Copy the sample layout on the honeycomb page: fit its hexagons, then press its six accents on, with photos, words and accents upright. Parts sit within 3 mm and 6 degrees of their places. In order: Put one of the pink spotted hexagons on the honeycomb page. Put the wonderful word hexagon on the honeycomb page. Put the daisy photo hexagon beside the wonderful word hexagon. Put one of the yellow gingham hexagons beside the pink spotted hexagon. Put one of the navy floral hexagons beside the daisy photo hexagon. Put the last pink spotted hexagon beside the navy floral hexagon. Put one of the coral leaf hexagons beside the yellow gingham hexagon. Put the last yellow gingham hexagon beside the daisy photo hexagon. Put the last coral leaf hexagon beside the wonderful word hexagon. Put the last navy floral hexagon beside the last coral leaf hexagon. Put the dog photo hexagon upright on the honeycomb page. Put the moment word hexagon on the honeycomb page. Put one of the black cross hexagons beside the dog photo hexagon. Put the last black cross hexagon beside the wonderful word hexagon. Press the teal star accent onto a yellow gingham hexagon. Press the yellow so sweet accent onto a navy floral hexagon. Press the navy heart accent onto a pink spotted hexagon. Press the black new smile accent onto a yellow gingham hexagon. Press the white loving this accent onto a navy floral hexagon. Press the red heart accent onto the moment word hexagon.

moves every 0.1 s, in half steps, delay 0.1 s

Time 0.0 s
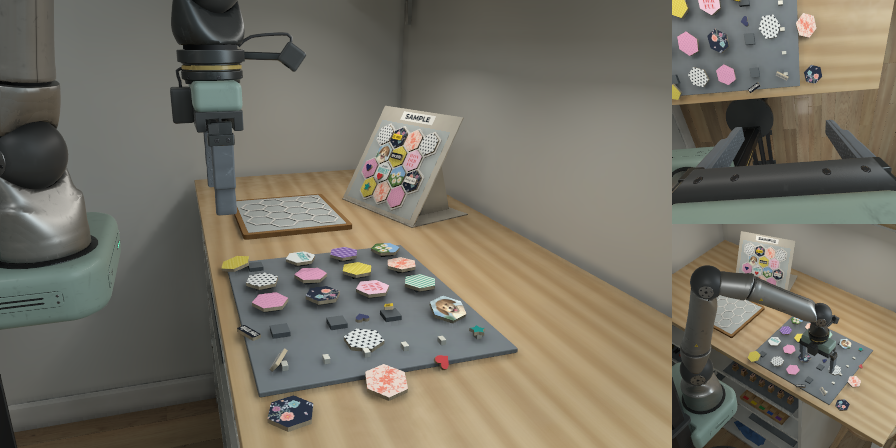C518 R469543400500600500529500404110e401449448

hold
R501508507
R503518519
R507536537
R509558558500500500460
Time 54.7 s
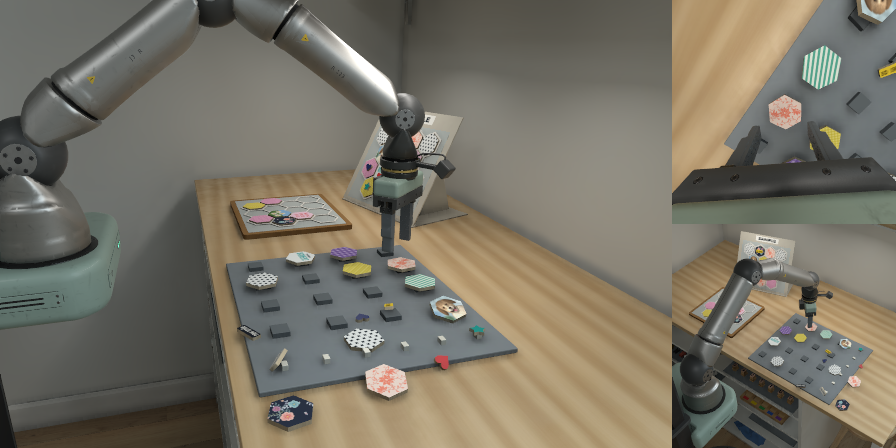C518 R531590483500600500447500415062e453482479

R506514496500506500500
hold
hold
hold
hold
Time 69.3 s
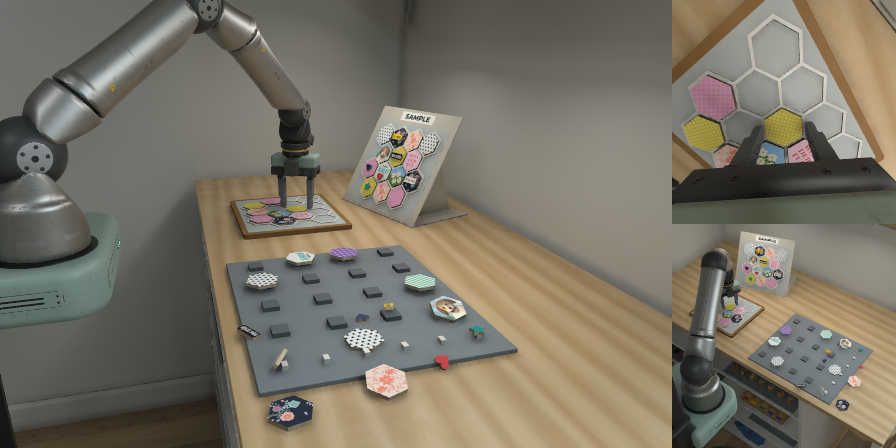C518 R477596571500600500598500478056e438484511

R516450429502510501506
R522464401502512501500
R526484388502512501500
R528496382504514501500
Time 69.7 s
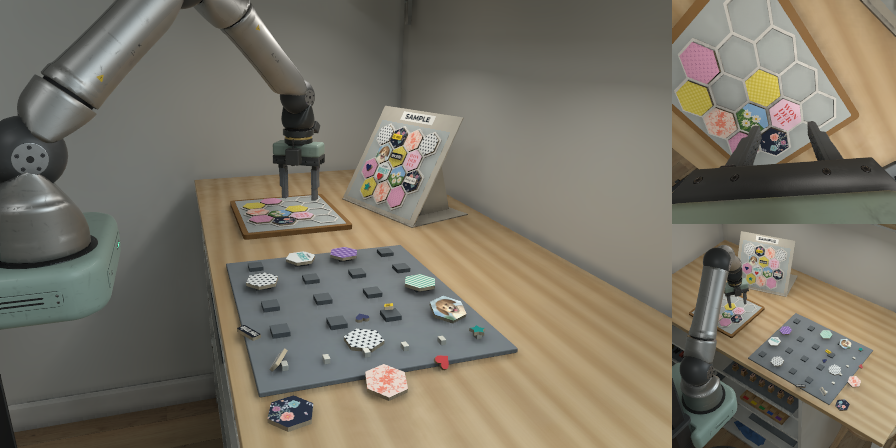C518 R481587554500600501596500471062e436474500

R526498381504516501500
R526500381501514503500
R527500384501514503500
R528500382502514501500
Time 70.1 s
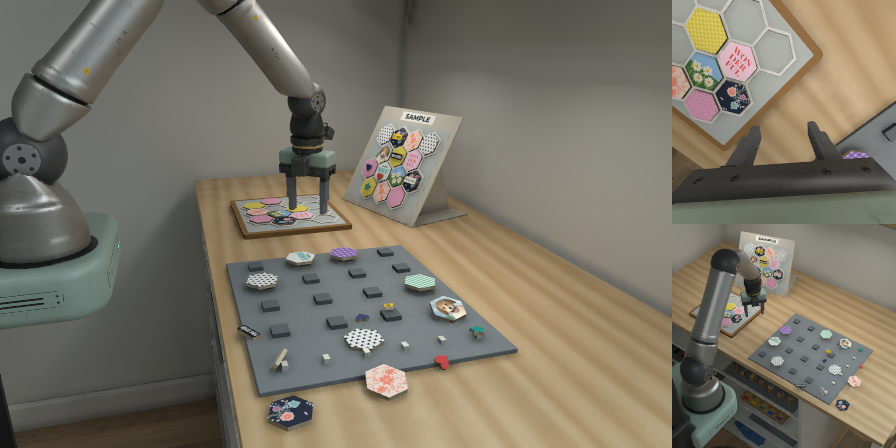C518 R487587527499600504592503461062e436468485

R526500381502514501500
R525500383501514503500
R526500381503514503500
R528500382504514501500
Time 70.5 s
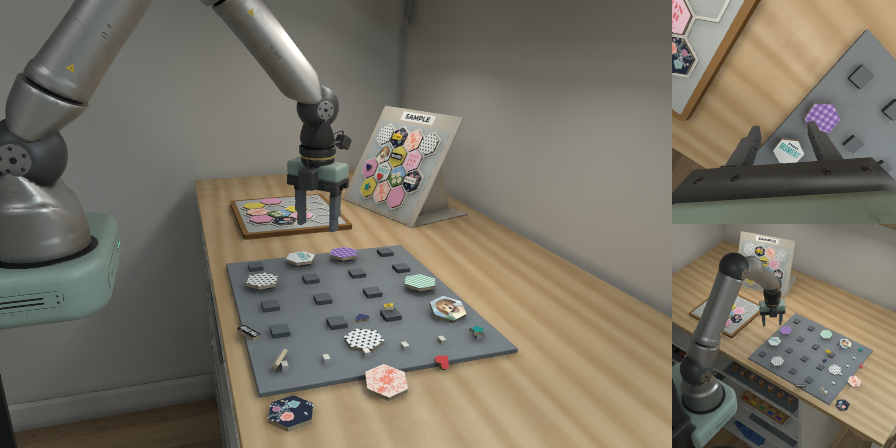C518 R493587501498600506587504451062e436465471

R528500382502514501500
R525500383501514503500
R526500381501514503500
R526500381501516503500
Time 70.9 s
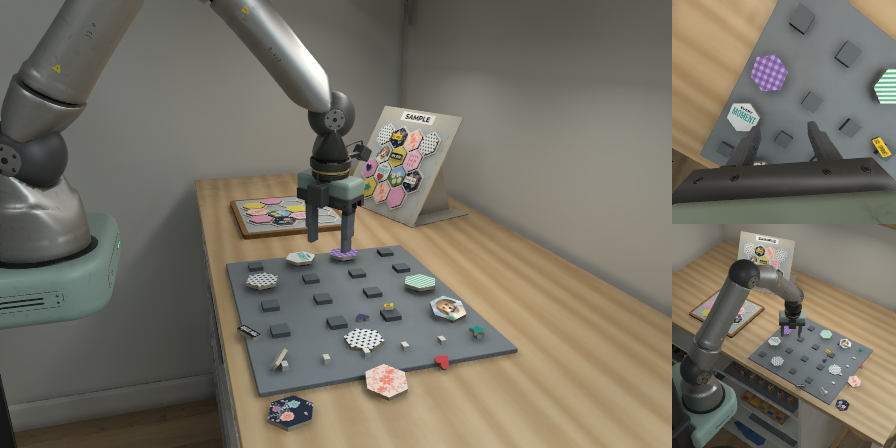C518 R499587474497600508581507442062e437465458

R527500384501516503500
R528500382501514503500
R526500381504514501500
R525500383504514501500
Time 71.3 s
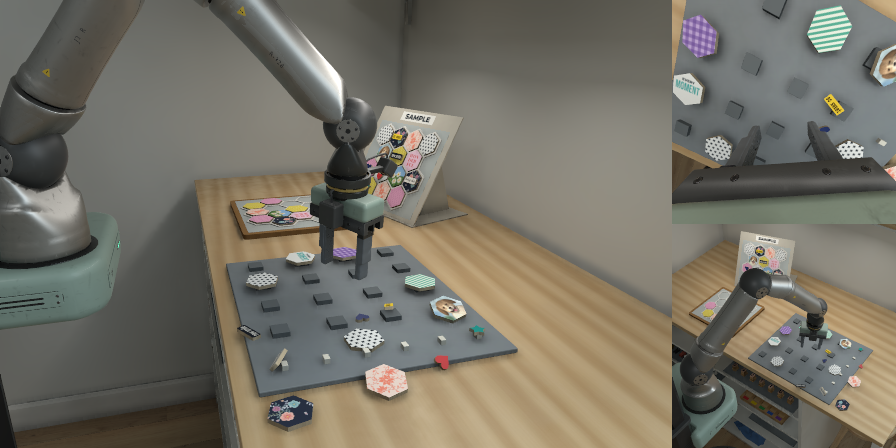C518 R506587448497599510573509433062e440468446

R528500382501514503500
R528500382501514503500
R526502381501514503500
R525504383501514503500
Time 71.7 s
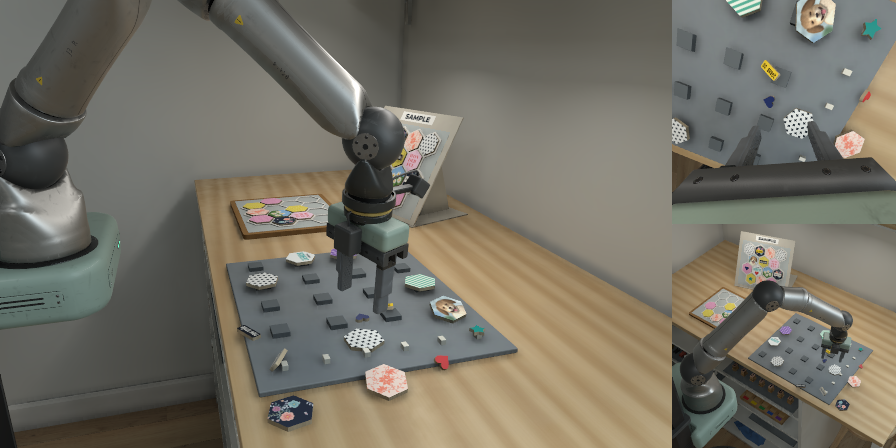C518 R512587421496599513565512425062e443474434

R526510388502514501500
R522520403502514501500
R517528425501514503500
R511532457501510503500
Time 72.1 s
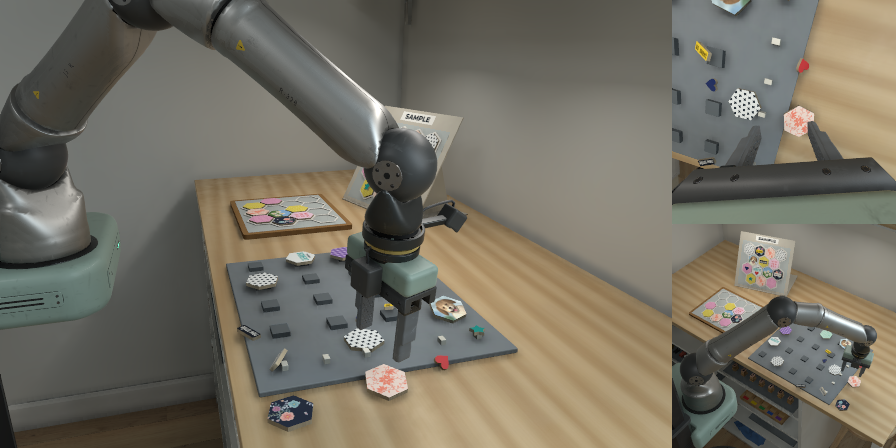C518 R517590398495599515557515419062e448485422

R505530483500506500500
R500516496
R500504500500502500500
hold
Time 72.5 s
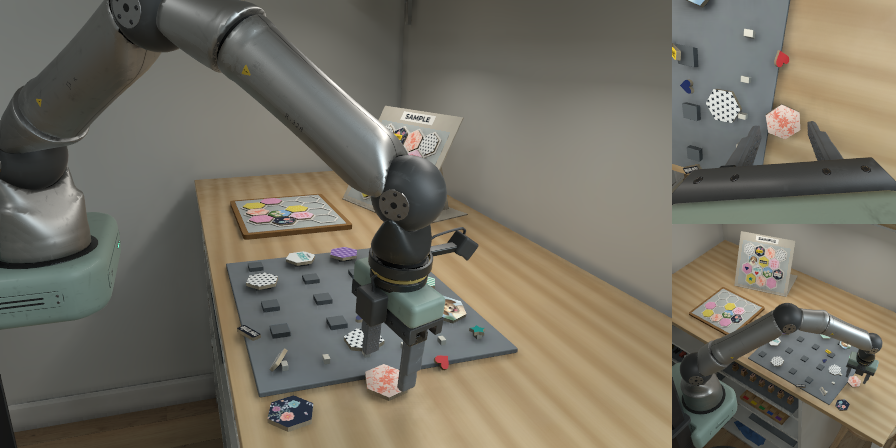C518 R518595394495599515553516417062e451491418

hold
R499512502
R500522506
R500524506
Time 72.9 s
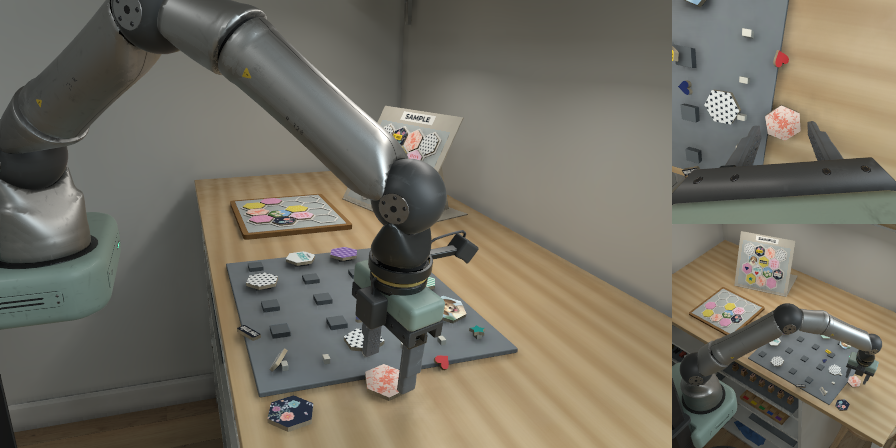C518 R518597394495599516553516416062e451491418

R499518504
R499514502
R499508502
hold
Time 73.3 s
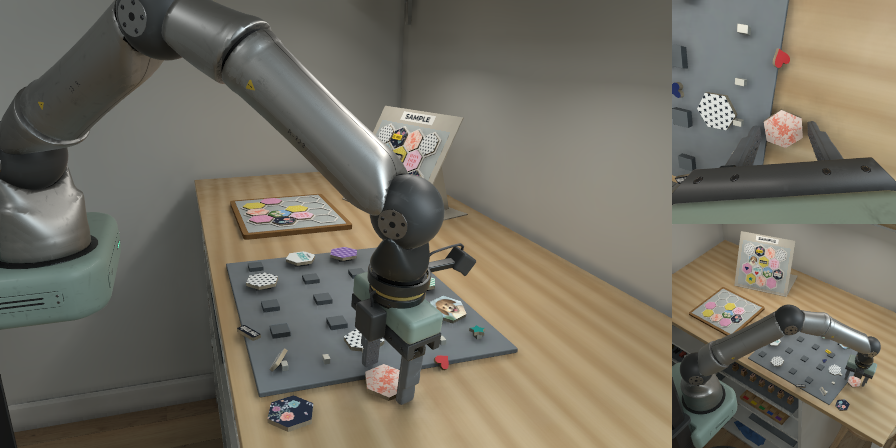C518 R518600395495599516553516416062e452493418

R500500500
R500500500500500500489
hold
R500500500
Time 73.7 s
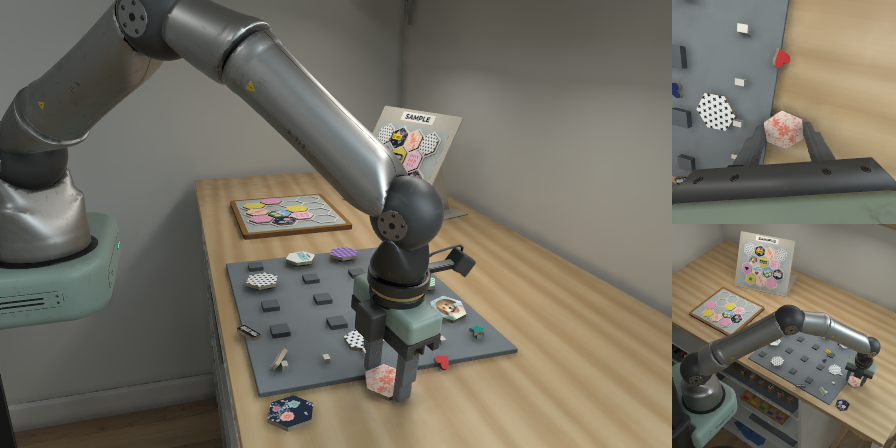C518 R518601395495599516553516416051e452493418

hold
hold
hold
R500500500500500500491
hold
hold
hold
hold
R500500500500500500504
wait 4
R500482500
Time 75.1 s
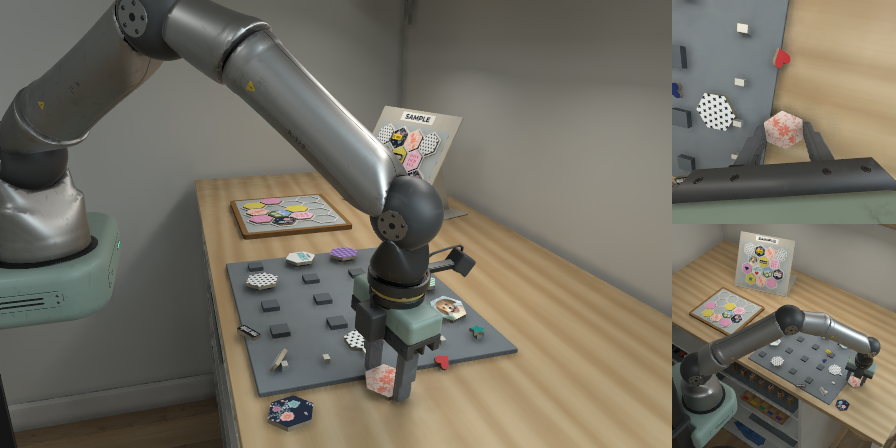C518 R518601395495599516553516416049e452493418

R500464506
R495448533498502499500
R491442561
R486454589497502501500
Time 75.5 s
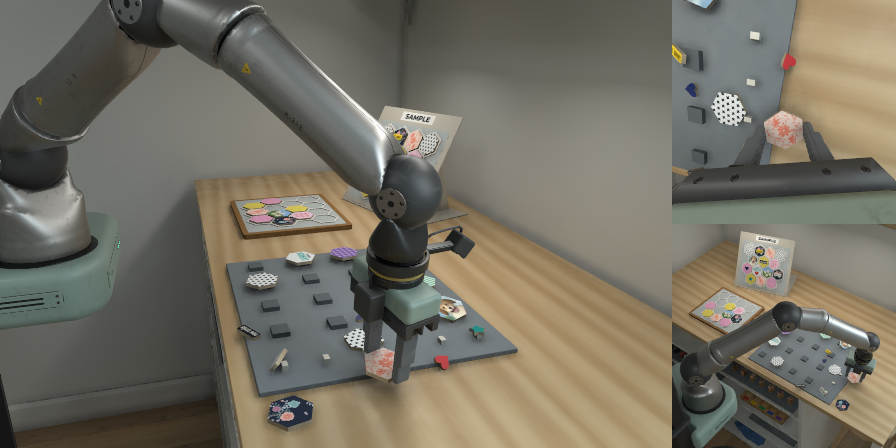C518 R517594398496599515552515416049e450488421

R483476607497504501500
R483492616497506501500
R483498616497506501500
R483500616497504501500
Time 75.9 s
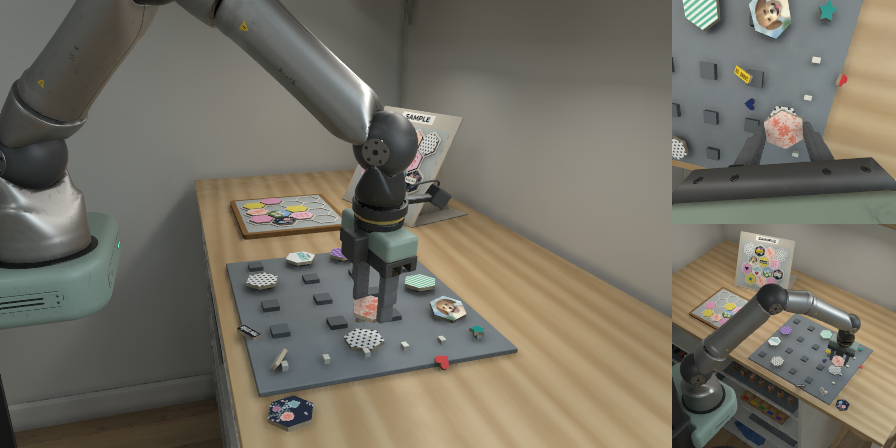C518 R514587421496599513550513414049e445476434

R481500617498504499500
R481500617498506499500
R483500616497506501500
R483500616497504501500
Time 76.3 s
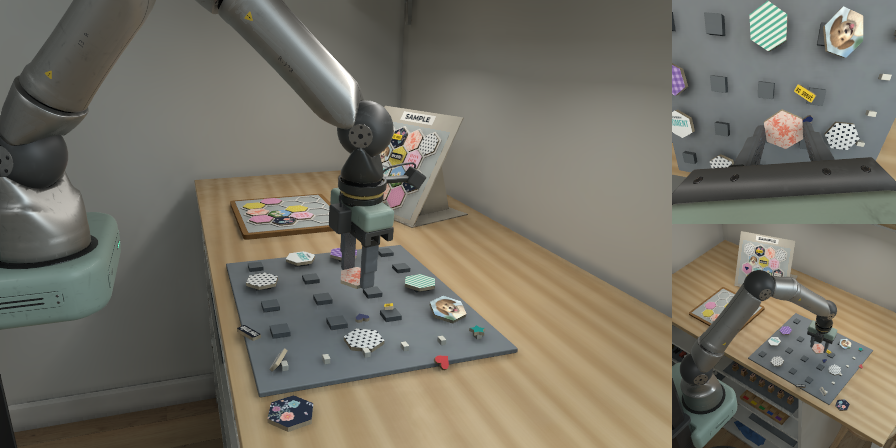C518 R510587447497599511546511412049e443470447

R483500618498504499500
R481500617498504499500
R482500615498504499500
R483500616498504499500
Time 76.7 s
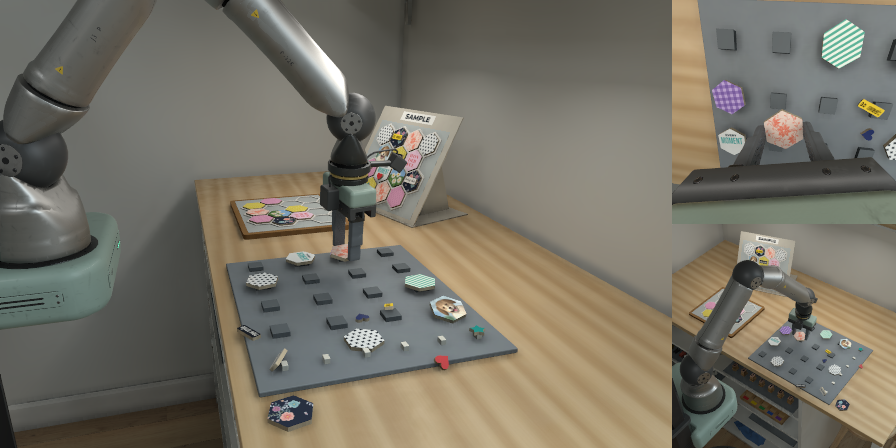C518 R505587477497600509543509410049e440467464

R483500618498504499500
R483500618498506499500
R483500616496506499500
R482500615496504500500
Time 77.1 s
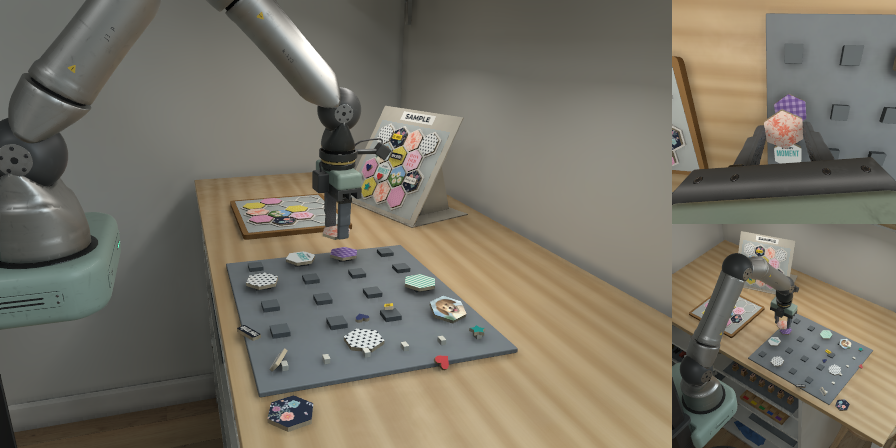C518 R501587500498600507539507408049e439467474

R482500615498504499500
R483500616498504499500
R483500618498504499500
R483500618498506499500
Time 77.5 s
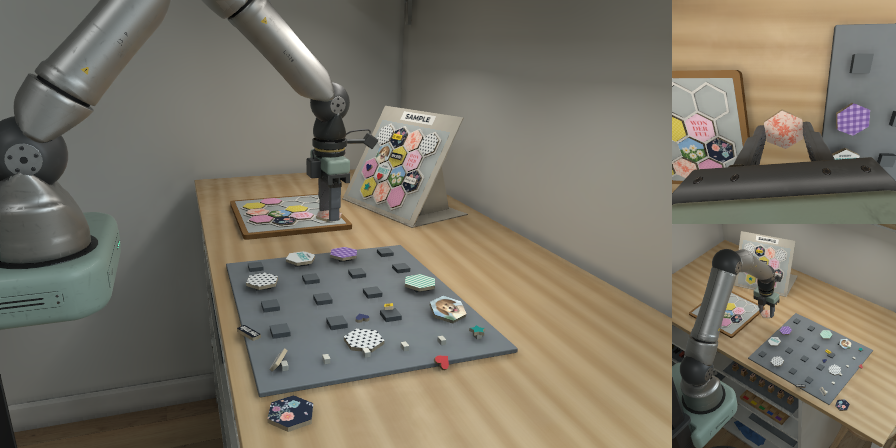C518 R497587529499600504536504407049e437472492

R482500615498506499500
R482504615498504499500
R483512612498504499500
R487524592498504499500
